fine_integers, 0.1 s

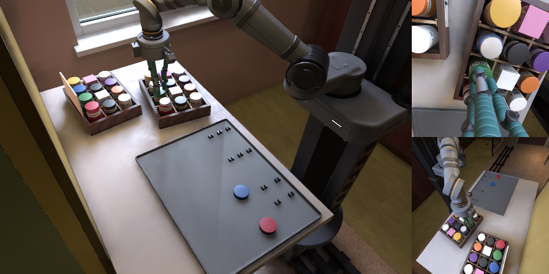R 501 -379 104, 0 0 -100, -63 -78 0, 21. Camera 853 464 779, -38 -58 -72, -84 53 2
50145,-37912,10413,-29624,10439,78,2146

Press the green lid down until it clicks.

50098,-37059,11913,-29659,10462,-10,5540
